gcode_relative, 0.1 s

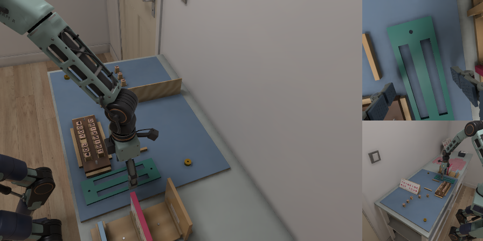R 458 -217 59, -1 0 -100, 5 -100 0, 102. Base. Camera 351 -670 781, 37 59 -72, 90 -42 11

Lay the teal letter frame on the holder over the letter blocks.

G91 G1 X-0.1 Y-0.5 Z-7.4
